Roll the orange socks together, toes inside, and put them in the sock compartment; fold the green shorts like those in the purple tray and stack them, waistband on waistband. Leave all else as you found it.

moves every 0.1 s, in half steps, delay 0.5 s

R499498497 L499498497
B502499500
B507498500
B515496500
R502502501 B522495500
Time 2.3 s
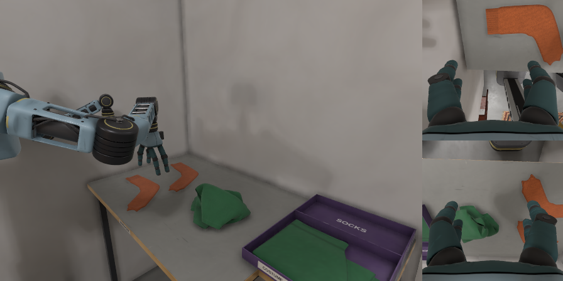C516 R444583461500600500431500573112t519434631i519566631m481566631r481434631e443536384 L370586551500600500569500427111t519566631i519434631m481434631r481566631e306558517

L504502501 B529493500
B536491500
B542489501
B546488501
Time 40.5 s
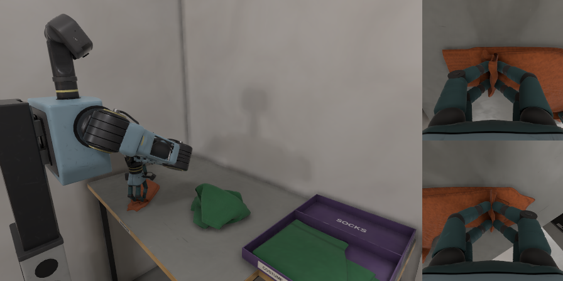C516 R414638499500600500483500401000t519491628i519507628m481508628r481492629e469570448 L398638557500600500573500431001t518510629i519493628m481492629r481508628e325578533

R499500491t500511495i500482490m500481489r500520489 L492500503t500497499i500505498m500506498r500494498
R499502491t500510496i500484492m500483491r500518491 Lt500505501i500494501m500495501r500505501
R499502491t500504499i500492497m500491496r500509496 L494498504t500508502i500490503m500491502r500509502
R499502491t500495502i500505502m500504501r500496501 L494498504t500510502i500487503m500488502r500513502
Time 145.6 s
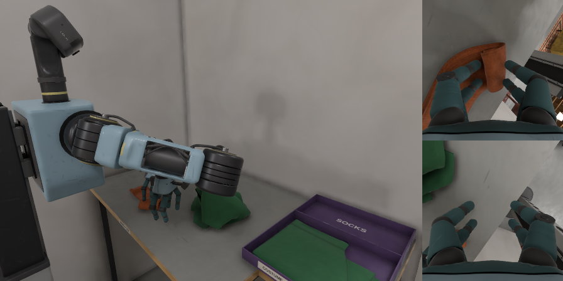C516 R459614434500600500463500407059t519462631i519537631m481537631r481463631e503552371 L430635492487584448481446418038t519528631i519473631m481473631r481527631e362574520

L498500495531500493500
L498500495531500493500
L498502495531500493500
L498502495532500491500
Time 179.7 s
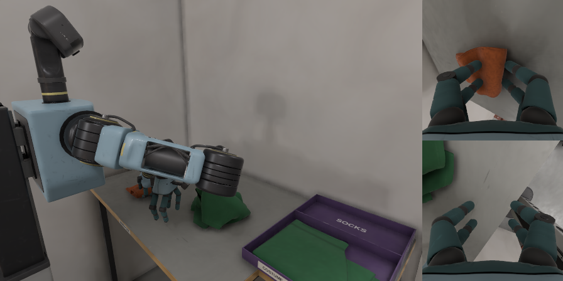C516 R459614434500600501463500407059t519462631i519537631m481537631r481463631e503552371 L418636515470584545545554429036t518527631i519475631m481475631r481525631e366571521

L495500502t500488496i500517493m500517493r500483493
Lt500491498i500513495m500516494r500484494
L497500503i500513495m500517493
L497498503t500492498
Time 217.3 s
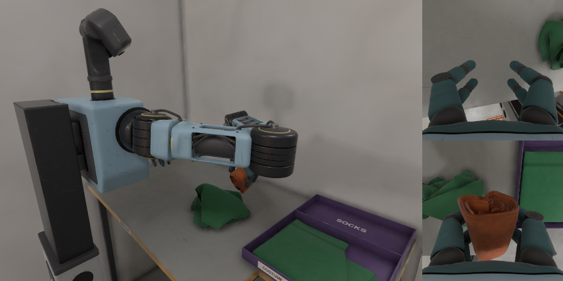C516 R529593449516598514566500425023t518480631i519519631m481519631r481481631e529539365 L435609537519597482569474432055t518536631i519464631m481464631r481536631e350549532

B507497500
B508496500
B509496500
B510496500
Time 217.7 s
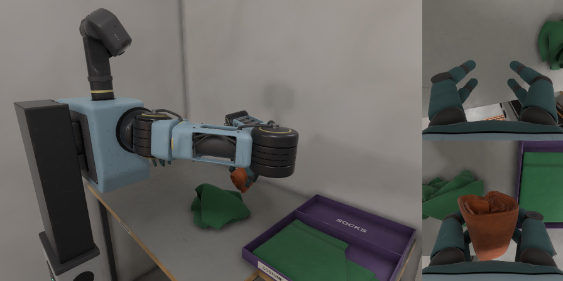C516 R529593449516598514566500425023t518480631i519519631m481519631r481481631e530539365 L436609538519597482569474432055t518536631i519464631m481464631r481536631e351549532

B510496500
B510495500
B509495500
B509496500
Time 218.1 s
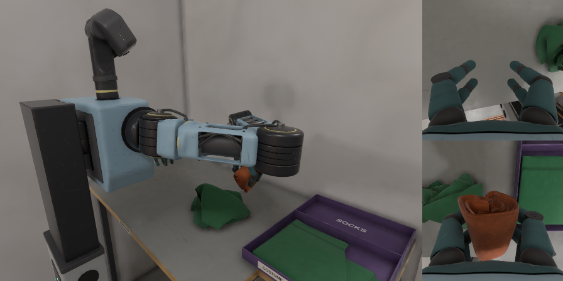C516 R533593450516598514566500425023t518480631i519519631m481519631r481481631e533539366 L439609539519597482569474432055t518536631i519464631m481464631r481536631e354549533

B508496500
B508497500
B507497500
B505498500
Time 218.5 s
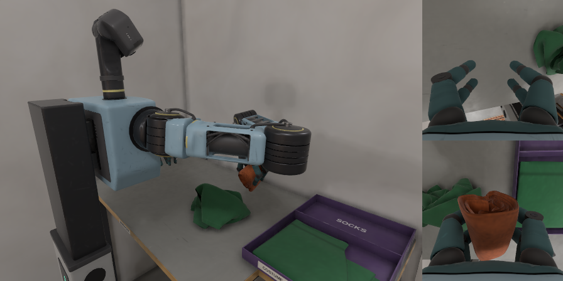C516 R537593452516598514566500425023t518480631i519519631m481519631r481481631e537539368 L443609540519596482569474432055t518536631i519464631m481464631r481536631e358549535

B504498500
hold
hold
B501499500
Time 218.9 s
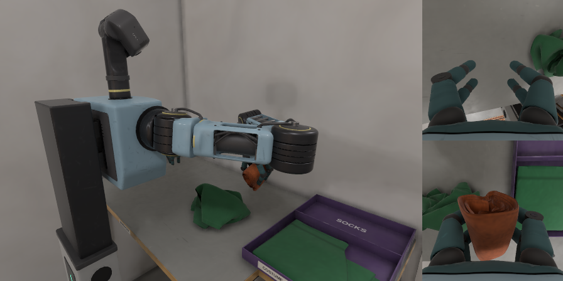C516 R541593453516598514566500425023t518480631i519519631m481519631r481481631e541539369 L447609541519597482569474432055t518536631i519464631m481464631r481536631e361549536

B502499500
B503498500
B505498500
B506497500
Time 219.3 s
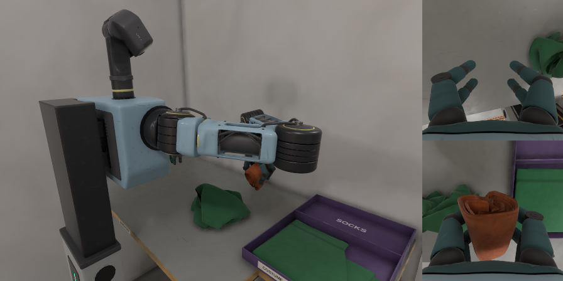C516 R542593453516598514566500425023t518480631i519519631m481519631r481481631e543539370 L449609542519597482569474432055t518536631i519464631m481464631r481536631e363549537

B507497500
B508496500
B509496500
B509496500
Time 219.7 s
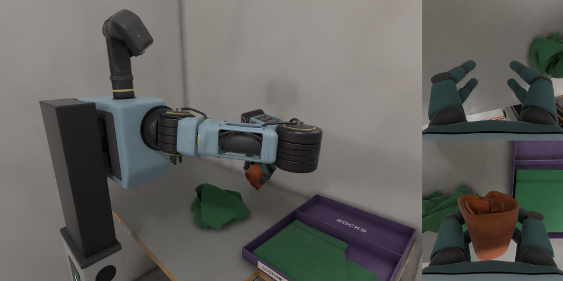C516 R543593453516598514566500425023t518480631i519519631m481519631r481481631e544539370 L449609542519597482569474432055t518536631i519464631m481464631r481536631e364549537

B510496500
B510495500
B510495500
B509496500
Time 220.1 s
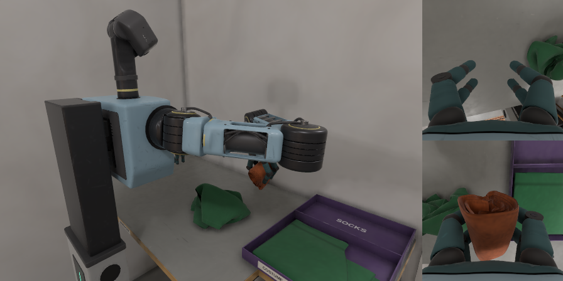C516 R546593455516598514566500425023t518480631i519519631m481519631r481481631e547539371 L452609543519597482569474432055t518536631i519464631m481464631r481536631e367549538

B509496500
B508496500
B507497500
B505498500
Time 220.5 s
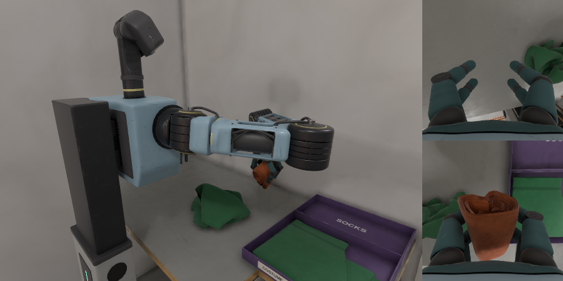C516 R550593456516598514566500425023t518480631i519519631m481519631r481481631e551539372 L456609545519596482569474432055t518536631i519464631m481464631r481536631e371549540

B504498500
B503498500
hold
B502500500
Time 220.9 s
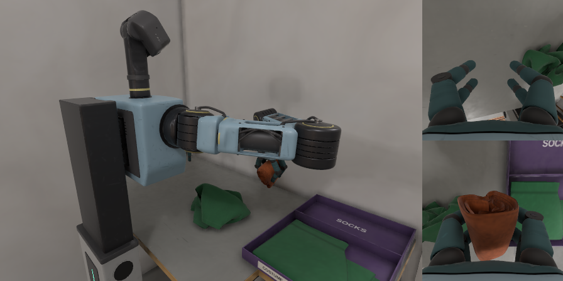C516 R554593457516598514566500425023t518480631i519519631m481519631r481481631e555539374 L460609546519597482569474432055t518536631i519464631m481464631r481536631e375549541

B504499500
B505498500
hold
hold
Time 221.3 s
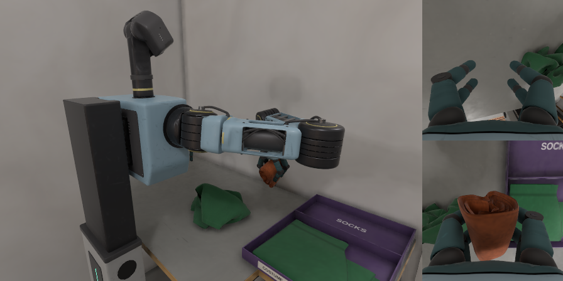C516 R556593458516598514566500425023t518480631i519519631m481519631r481481631e557539374 L462609547519597482569474432055t518536631i519464631m481464631r481536631e377549541

hold
hold
hold
hold
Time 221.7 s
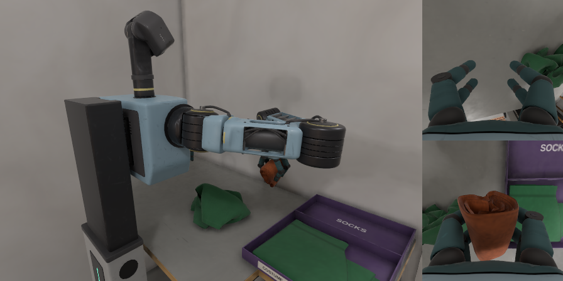C516 R557593459516598514566500425023t518480631i519519631m481519631r481481631e558539375 L463609547519596482569474432055t518536631i519464631m481464631r481536631e379549542

hold
hold
hold
R519500497
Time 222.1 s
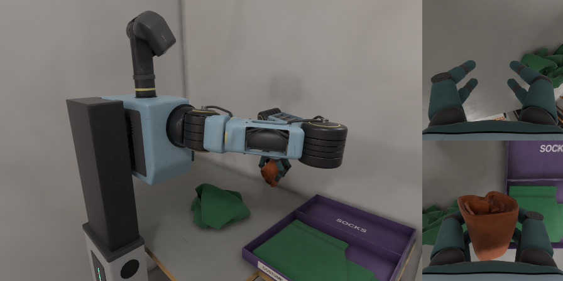C516 R557593458516598514566500425023t518480631i519519631m481519631r481481631e558539375 L464609547519597482569474432055t518536631i519464631m481464631r481536631e379549542

R541502495
R559506493
R568508493
R570510491
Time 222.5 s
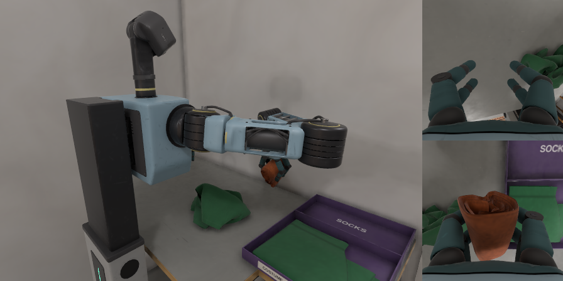C516 R558593459516598514566500425023t518480631i519519631m481519631r481481631e558539375 L464609548519597482569474432055t518536631i519464631m481464631r481536631e379549542

R574514493
R577518492
R581522491
R584526490
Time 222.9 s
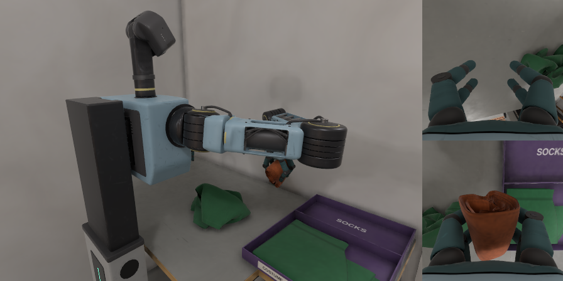C516 R563594458515598514566500425023t518480631i519519631m481519631r481481631e558539374 L464609547519597482569474432055t518536631i519464631m481464631r481536631e379549542

R584528490
R584532490500500500500
R581534491
R577540492497500501500
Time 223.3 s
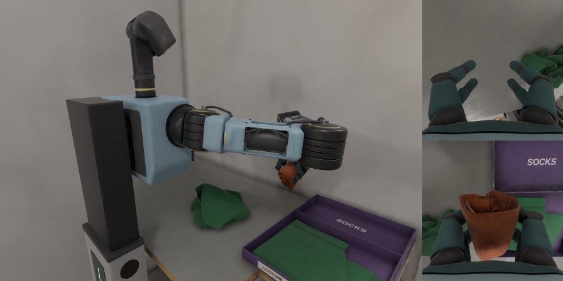C516 R575596457515598514566500425023t518480631i519519631m481519631r481481631e558539374 L464609547519597482569474432055t518536631i519464631m481464631r481536631e379549542

R574544493497500503500
R568548493497500503500
R563548493497500503500
R557548493
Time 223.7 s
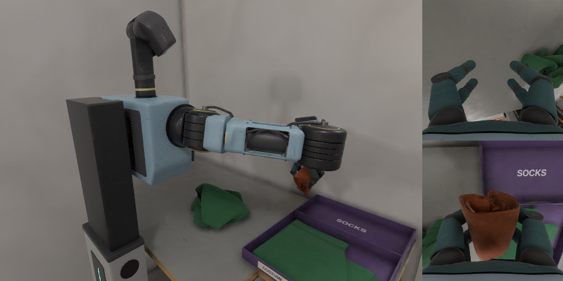C516 R589601456515598514566500425023t518480631i519519631m481519631r481481631e558541376 L464609547519597482569474432055t518536631i519464631m481464631r481536631e379549542

R552548493497500501500
R546548493497500501500
R541544495497500501500
R527532496
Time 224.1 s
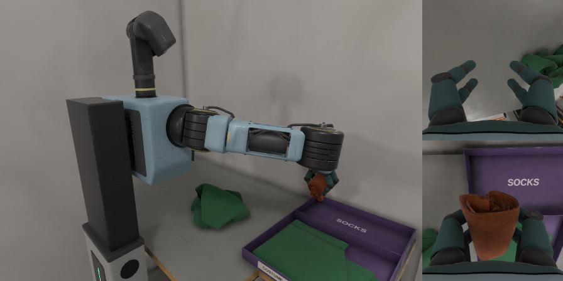C516 R601608455512599512566501425023t518480631i519519631m481519631r481481631e560543381 L464609547519597482569474432055t518536631i519464631m481464631r481536631e379549542

hold
hold
hold
R498498499
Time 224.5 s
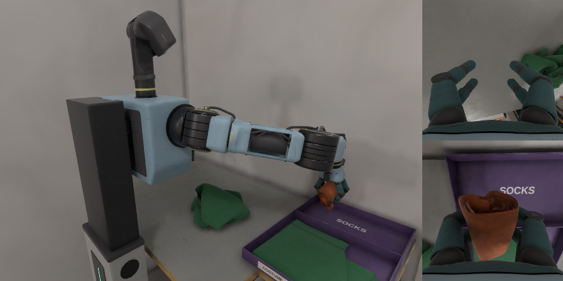C516 R611616454511599510566501425023t518480631i519519631m481519631r481481631e561546388 L464609547519597482569474432055t518536631i519464631m481464631r481536631e379549542

hold
hold
hold
hold
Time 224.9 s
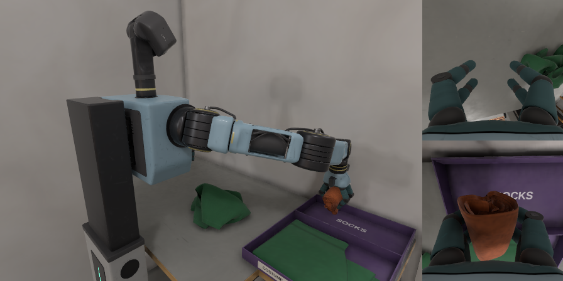C516 R615621454510599509566500425023t518480631i519519631m481519631r481481631e561548391 L464609547519597482569474432055t518536631i519464631m481464631r481536631e379549542

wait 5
R500510500497500501500
R500524500497500503500
R500538500496500505500
R501546498495500507500
R501550498493500506500
R503548499493500506500
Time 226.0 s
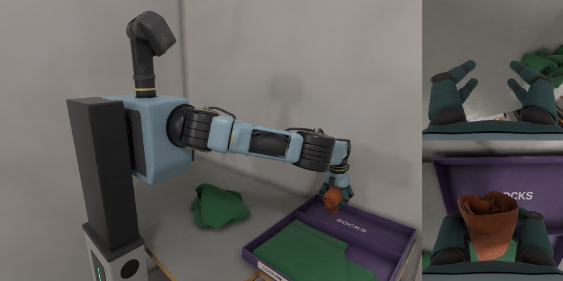C516 R615621454511599509566500425023t518480631i519519631m481519631r481481631e561548391 L464609547519597482569474432055t518536631i519464631m481464631r481536631e379549542

R500546500494500504500
R500540500496500505500
R498526499
hold
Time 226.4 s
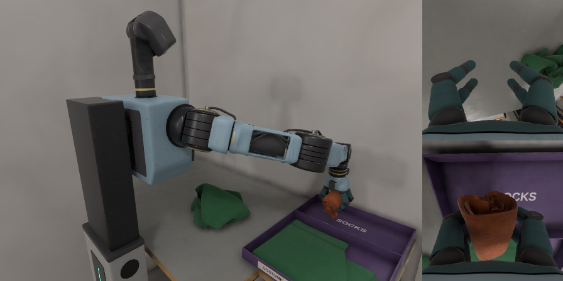C516 R615626454508599507566500425023t518480631i519519631m481519631r481481631e561550395 L464609547519597482569474432055t518536631i519464631m481464631r481536631e379549542

hold
hold
hold
hold
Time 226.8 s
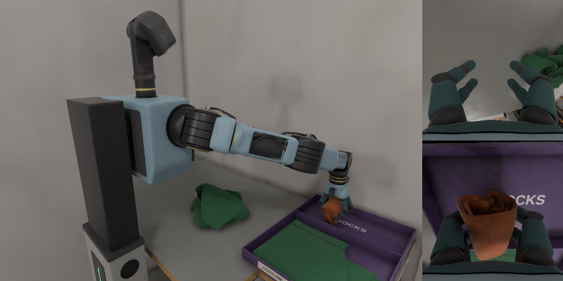C516 R615634454505600504566500425023t518480631i519519631m481519631r481481631e560554402 L464609547519597482569474432055t518536631i519464631m481464631r481536631e379549542

R498500499
R499504497
R499506497
R499508497
R498508499
R498508499m500499500
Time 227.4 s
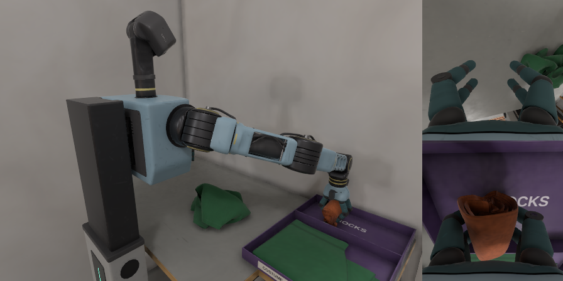C516 R615636454504600503566500425023t518480631i519519631m481519631r481481631e559555404 L464609547519597482569474432055t518536631i519464631m481464631r481536631e379549542

R498508499i500499500
R499508497
R499508497t500501500m500499500
R498498499
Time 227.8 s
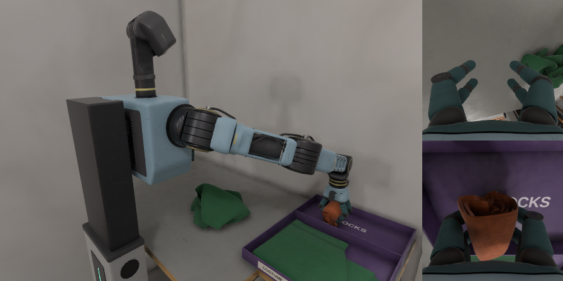C516 R615637454504600503566500425023t518480631i519519631m481519631r481482631e559556404 L464609547519597482569474432055t518536631i519464631m481464631r481536631e379549542

R498498499r500501500
hold
Ri500499500
hold
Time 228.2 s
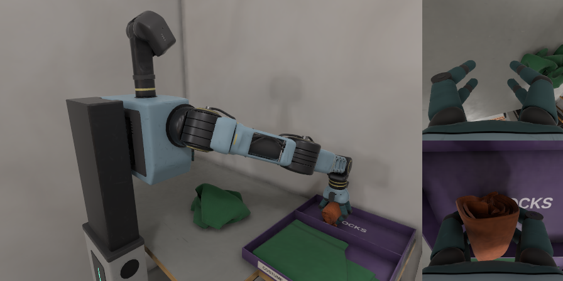C516 R615638454504600503566500425023t518480631i519519631m481518631r481482631e559556405 L464609547519597482569474432055t518536631i519464631m481464631r481536631e379549542

hold
Rt500501499m500499500
hold
Rr500502500
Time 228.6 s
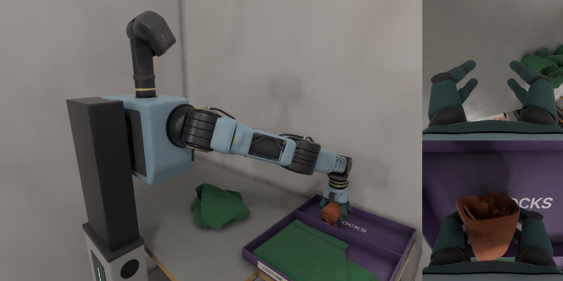C516 R615638454504600503566500425022t518480631i519519631m481518631r481482631e559556405 L464609547519597482569474432055t518536631i519464631m481464631r481536631e379549542

hold
Rr500501499
R499498497t500497501i500503500m500503501r500497500
R499496497t500492501i500509500m500509501r500491500
R499494497t500491500i500510500m500510500r500490500
Rt500491500i500510500m500511500r500490500
Rm500507500
hold
Rm500501500
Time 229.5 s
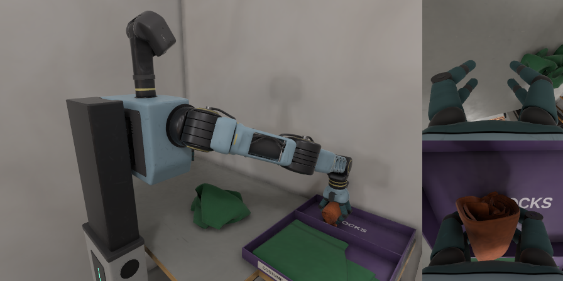C516 R615638454504600503566500425024t518479631i519520631m481519631r481481631e559556405 L464609547519597482569474432055t518536631i519464631m481464631r481536631e379549542

Rt500498500i500503500m500503500r500497500
Rt500498500r500497500
hold
hold
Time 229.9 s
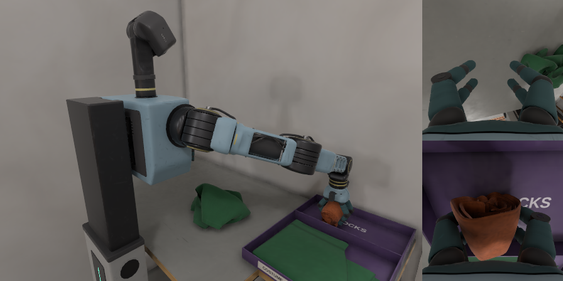C516 R615637454504600503566500425045t518469631i519530631m481530631r481470631e559556405 L464609547519597482569474432055t518536631i519464631m481464631r481536631e379549542

Rt500497500i500503500m500503500r500496500
Ri500503500
hold
Rr500499500
Rt500497500i500503500m500503500r500497500
Ri500503500m500503500
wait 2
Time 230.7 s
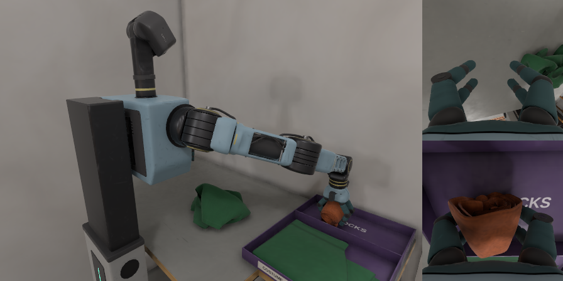C516 R615637454504600503566500425053t518465631i519534631m481535631r481465631e559556405 L464609547519597482569474432055t518536631i519464631m481464631r481536631e379549542

Rt500497500i500504500m500504500r500497500
Ri500503500
hold
Rm500501500
Rt500497500i500504500m500503500r500496500
hold
Ri500503500
Rr500499500
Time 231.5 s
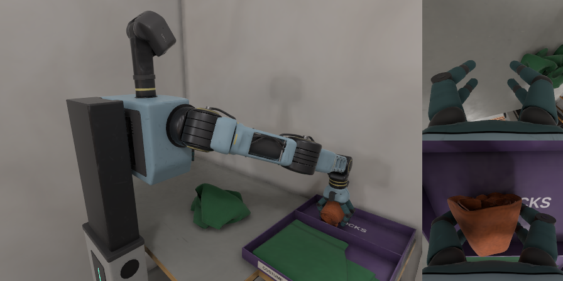C516 R615637454504600503566500425063t518460631i519540631m481540631r481460631e559556405 L464609547519597482569474432055t518536631i519464631m481464631r481536631e379549542

Rt500497500i500503500m500503500r500497500
hold
hold
hold
Rt500497500i500503500m500504500r500497500
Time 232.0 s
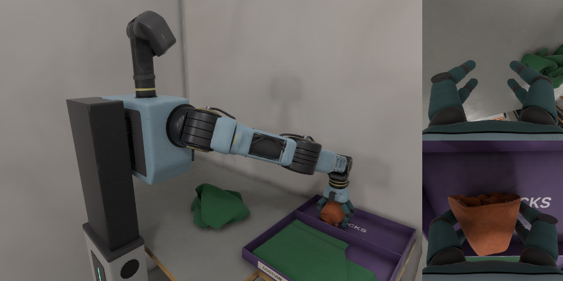C516 R615637454504600503566500425073t518455631i519545631m481544631r481455631e559556405 L464609547519597482569474432055t518536631i519464631m481464631r481536631e379549542

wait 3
Rt500497500i500503500m500503500r500496500
Ri500503500
hold
Rr500499500
Rt500497500i500504500m500503500r500497500
hold
hold
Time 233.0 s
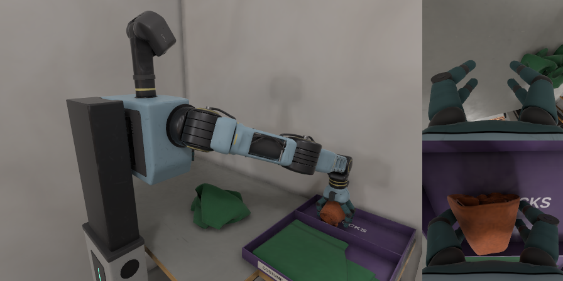C516 R615637454504600503566500425083t518450631i519549631m481550631r481450631e559556405 L464609547519597482569474432055t518536631i519464631m481464631r481536631e379549542

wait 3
R496498500t500497500i500502500m500503500r500497500
R495498502t500495500i500505500m500505500r500495500
R492500503
R491500505t500495500i500505500m500506500r500495500
R491500505
R491498505t500496500i500504500m500505500r500495500
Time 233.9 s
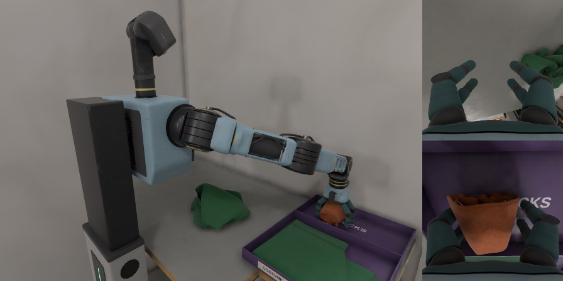C516 R615637454504600503566500425091t518446631i519554631m481553632r481446631e559556405 L464609547519597482569474432055t518536631i519464631m481464631r481536631e379549542

R491498505
R492498503t500496500i500505500m500504500r500495500
R492498503r500497500
R494498504
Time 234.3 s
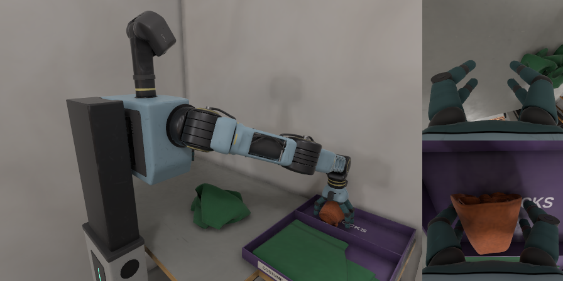C516 R615637455504600503566500425104t518440631i519560631m481560632r481440631e559556405 L464609547519597482569474432055t518536631i519464631m481464631r481536631e379549542

hold
hold
hold
R496498499
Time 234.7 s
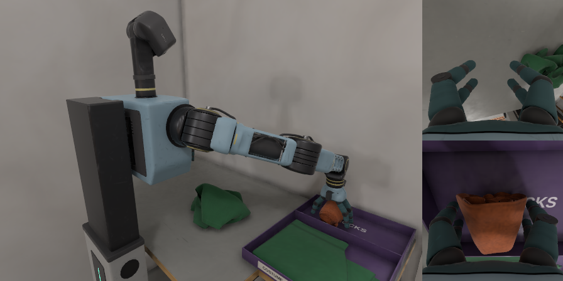C516 R614637456504600503566500425112t518435631i519565631m481565631r481435631e559556405 L464609547519597482569474432055t518536631i519464631m481464631r481536631e379549542

R496492499
R496474499
R499454497501500498500
R497440497
R498432495503500499500
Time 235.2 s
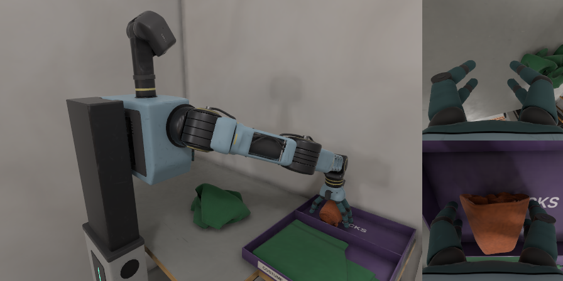C516 R613637457504600503566500425112t518434631i519566631m481566631r481434631e559556405 L464609547519597482569474432055t518536631i519464631m481464631r481536631e379549542

R498424495503500497500
R496420490507500494500t500501501i500497501m500498501r500502501
R493414480508500490500t500505502i500491503m500492503r500508503
R487412469512500487500t500501500i500498500m500499500r500501500
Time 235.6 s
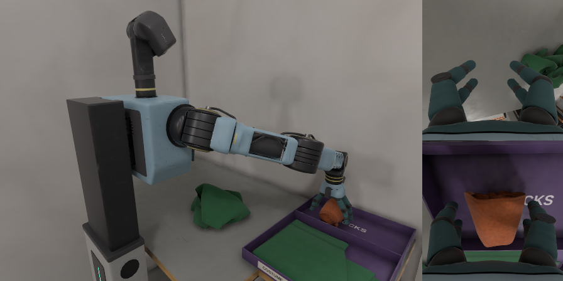C516 R613633457504600503566500425112t518434631i519566631m481566631r481434631e559554403 L464609547519597482569474432055t518536631i519464631m481464631r481536631e379549542

R482414458512500486500t500506501i500490502m500490502r500510502
R479420451514500486500t500500499i500501499m500501499r500499499
R478428446514500486500t500509502i500487503m500486503r500514503
R477438444513500488500t500499498i500503498m500503498r500497498
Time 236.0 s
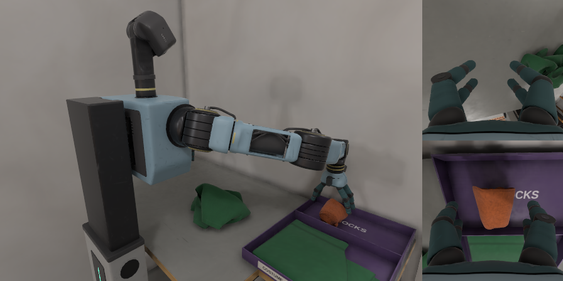C516 R613621456507600506566500425112t518435632i519565632m481565632r481435632e561549396 L464609547519597482569474432055t518536631i519464631m481464631r481536631e379549542

R474450442512500487500t500507501i500489502m500489502r500511502
R474458442509500488500t500497498i500506497m500506497r500494497
R472464441509500488500t500506501i500492501m500492501r500509501
R476472447507500492500t500498499i500505498m500505498r500495498
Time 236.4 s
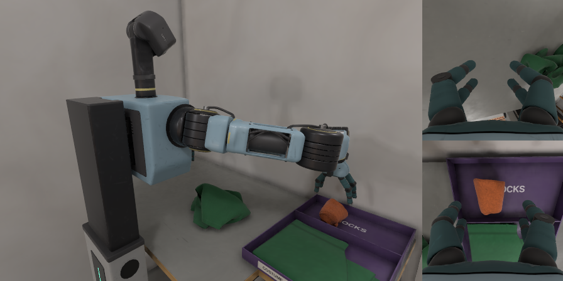C516 R611607450515598513566500425103t518439633i519559633m481559633r481441633e560544381 L464609547519596482569474432055t518536631i519464631m481464631r481536631e379549542

R483482463t500497499i500506498m500505498r500495498
R490492481503500499500
hold
Rm500502499
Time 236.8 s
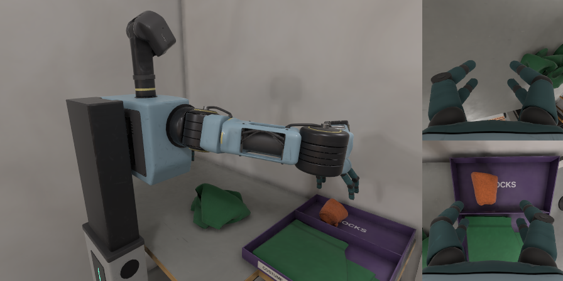C516 R607598440523595519566499425096t518443632i519555633m481555633r481445633e554540367 L464609547519597482569474432055t518536631i519464631m481464631r481536631e379549542

hold
hold
B496501500
B486505500
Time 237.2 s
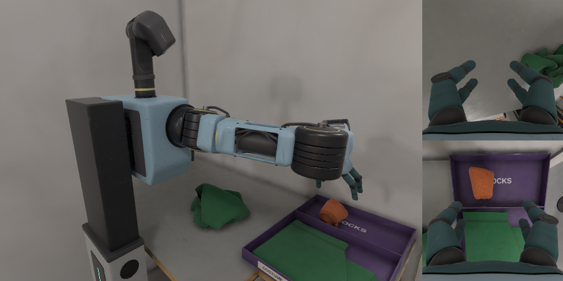C516 R605595435526594522566500425103t518441631i519559632m481559632r481441632e549537358 L464609547519597482569474432055t518536631i519464631m481464631r481536631e379549542

B472509500
B460513500
R487490495 B450516500
B443518500
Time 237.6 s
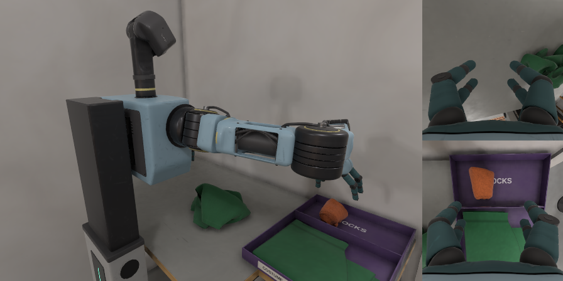C516 R605596435525594522566500425104t518440631i519560631m481560631r481440631e549537358 L464609547519597482569474432055t518536631i519464631m481464631r481536631e379549542

B438519500
B438520500
B440519500
B446517500
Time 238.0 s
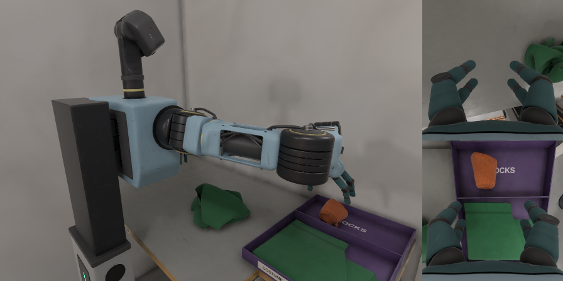C516 R593596429525594522566500425104t518440631i519560631m481560631r481440631e539537353 L452609542519597482569474432055t518536631i519464631m481464631r481536631e369549537

B453515500
B464512500
B476508500
B489503500
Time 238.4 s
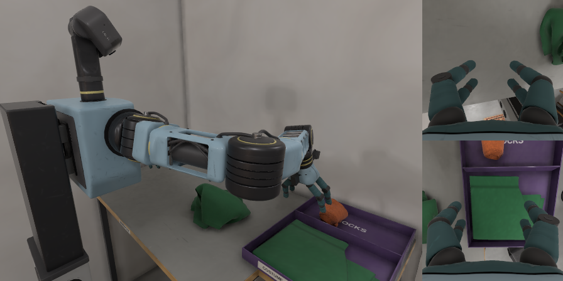C516 R569595417525594522566500425104t518440631i519560631m481560631r481440631e516537342 L428609530519597482569474432055t518536631i519464631m481464631r481536631e346549526

hold
hold
hold
hold
